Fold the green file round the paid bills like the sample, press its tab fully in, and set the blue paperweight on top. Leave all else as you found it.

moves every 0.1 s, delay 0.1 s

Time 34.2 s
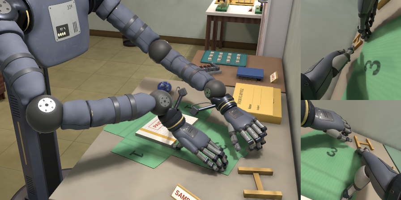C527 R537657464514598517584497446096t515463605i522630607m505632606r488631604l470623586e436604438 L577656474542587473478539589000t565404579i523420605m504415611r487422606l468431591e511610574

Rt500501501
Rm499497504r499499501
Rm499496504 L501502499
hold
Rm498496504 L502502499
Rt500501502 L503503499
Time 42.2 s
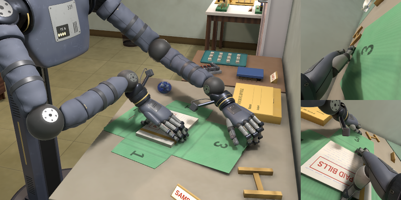C527 R512657501514598516584497446096t515463606i522630607m504632607r487631604l470624585e432614445 L578656485542587474476538589000t565404579i523418606m504415611r487422606l468431591e511612585

L491468505i501506498
L484460509
L476458514i501507497
Rm498492505 L469459518i501508497
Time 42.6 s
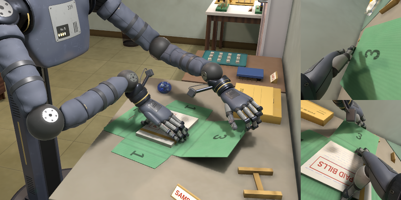C527 R512657501514598516584497446096t515463606i522630607m504631607r487631604l470624585e432614445 L574640488542587474476539589000t565404579i523416606m504415611r487422606l468431591e511612594

L461466522i501509497
L461473524i501509498
Rm498491505 L484475520
Rm498491506 L513476517500502501500
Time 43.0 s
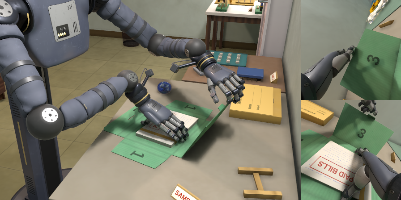C527 R512657501513598516584497446096t515463606i522630607m504632607r487631604l470624585e432614445 L559624498542587473476539589000t565404579i524422604m504415611r487422606l468431591e509611605

L531485527496504504500i500501500
Rt499501501m498490506 L538498541492506507500i499496501
Rm498490506 L542504550490507509500i499495502e496489529
L540504548490506508500i500495501e491504512
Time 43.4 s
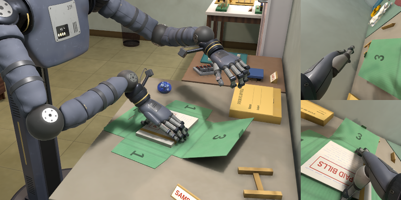C527 R512657501514598516584497446096t515463606i522630607m504631608r487631604l470624585e432614445 L572619512534587465479543588000t565404579i523423604m504415611r487422606l468431591e511603617

L523504528493504505500
L508502507i500499500
R498513499
Rm499489506
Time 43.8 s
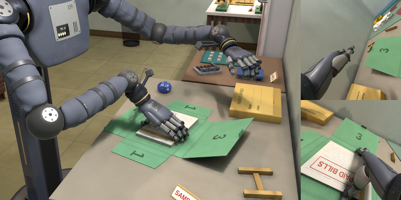C527 R512657501514598516584497446096t515464606i522630607m504631608r487631604l470624585e432614445 L580620522526586456480550585000t565404579i523420605m504415611r487422606l468431591e510605618

hold
Re490514508
Re481526518
R499513500e477530524
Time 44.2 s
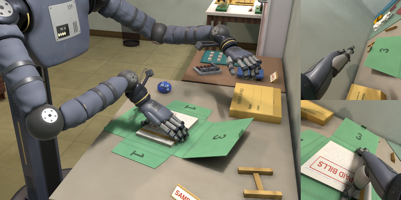C527 R512657501513598516584497446096t515463606i522630607m504631608r487631604l470624585e429619448 L580620522526586456480549585000t565404579i523420605m504415611r487422606l468431591e510605618

Re477529528
Rm499489506e477527530
Re478524533 L502502500
Rm499488506e479522536
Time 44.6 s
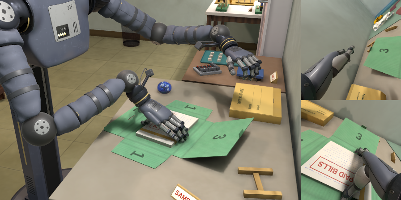C527 R512657501514598516584497446096t515463606i522630607m504631608r487631604l470624585e420630461 L580620522526586456480549585000t565404579i523420605m504415611r487422606l468431591e510605618

Re480520538
R498513499e484514531
Re491507516
Rt499502502m499488507
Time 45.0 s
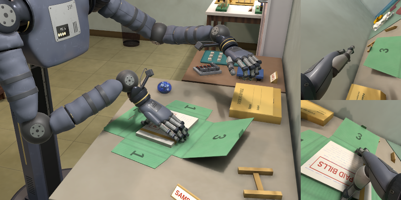C527 R512657501513598516584497446096t515463606i522630607m504631608r487631604l470624585e415635473 L580620522526586456480549585000t565404579i523420605m504415611r487422606l468431591e510605618

hold
Rm498488507
hold
Rt498502501 Lt505505503i500497502m500499500
Lt518532517i500484507m500491502r500495502l500499501
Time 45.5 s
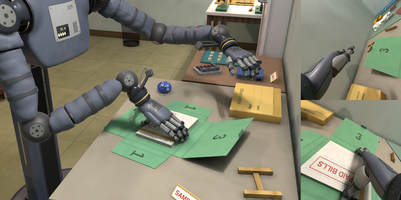C527 R512657501514598516584497446096t516464606i522630607m505631608r487631604l470624585e415636473 L580620522526586456480549585000t566405580i523419605m504415611r487422606l468431591e510605618

Rm498487506 Lt510568532i499466507m500480503r500482506l501488507
Lt479595534i498462501m500463499r501465505l502466507
Lt439597512i498470495m500467496r501457496l502454496
Rt498502502 Lt442562499m500478494r501468493l501462486
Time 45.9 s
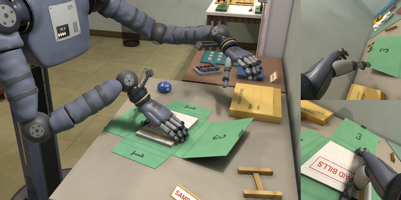C527 R512657501514598516584497446096t515463606i522630607m504631608r487631604l470624585e415636473 L580620522526586456480549585096t552503620i521377610m504379613r487385611l470396599e510605618

Rm497487506 Lt466533488i500493497m500490496r500484493l500480487
Lt488513491
Lt495506495i500499499l501497496
Lt498499500i500503502m500502502r500501501l501501501
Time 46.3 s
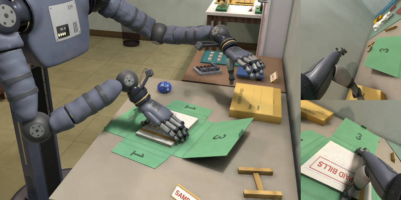C527 R512657501514598516584497446096t515464606i522630607m504631608r487631604l470624585e415636473 L580620522526586456480549585096t517536608i521370607m504370609r487370604l470376585e510605618

L490502505497502500500t499487509i500511509m500511508r500510509l502508509
L474504513492504500500i500512510m500513510r500511510l502512511
L465505518489505500500t499489506i500512509m500513509r500512509l501512510
L464505519488505500500t499494503i500513508m500512508r500513508l500510507
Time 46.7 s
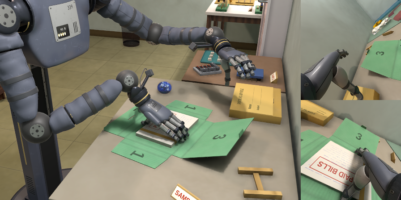C527 R512657501514598516584497446096t515464606i522630607m504631608r487631604l470624585e415636473 L570620527524581446485558580096t515524617i521382617m504382619r487381614l472391599e502608627

L467507518489505500500i500512507m500511507r500512507
L470509516490504500500t500497501i500506503m500505503r500505503
L479514511492503500500t500497502i500504502m500504502r500504502
L490521507496502501500t500493504
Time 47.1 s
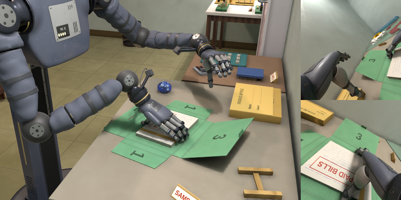C527 R512657501513598516584497446096t515464606i522630607m504631608r487631604l470624585e415636473 L557624534521572433489569571096t515519619i521393623m504392625r487391620l473399604e487615633

L498526503499501501500t500498500i500504501m500503500
L501528501t500501499i500501500m500501500r500500501
Rt497502501m498486506 L502528501t500497502i500499500r500500501
L503528501t500495503
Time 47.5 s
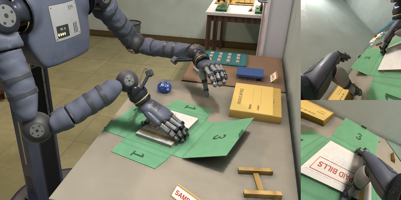C527 R512657501513598516584497446096t515464606i522630607m504631608r487631604l470624585e415636473 L556635535520571432489570570096t515516621i521394624m504394625r488392622l473399604e483621630

L502520501t500496502r500501500
hold
Rm498486507 L501502499
hold
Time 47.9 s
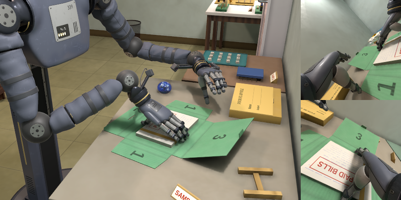C527 R512657501513598516584497446096t515463606i522630607m504631608r487631604l470624585e415636473 L556640535520571433489570571096t515512623i521394624m504394625r488393622l473399604e481623628

hold
Rt498502501
hold
L501500500
Rt498503502
hold
Rt499503502
hold
L502502499
L501507499
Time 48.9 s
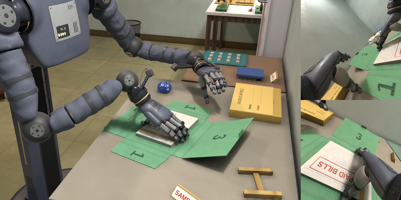C527 R512657501513598516584497446096t515463606i522630607m504631608r487631604l470624585e415636473 L556640535520571433489570571096t515512623i521394624m504394625r488393622l473398604e481623628

L501510498499500500500
L500509498e499502497
Rt499503503 L500505497
L499503496
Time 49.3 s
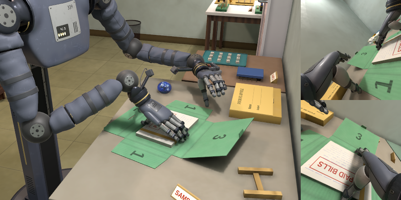C527 R512657501514598516584497446096t515463606i522630607m504631608r487631604l470624585e415635473 L556643535520570432490571570096t515512623i521394624m504394625r488393622l472398604e481624627

L499502495
L498502494t501501500
Rm498485507 L498502494
L498502494
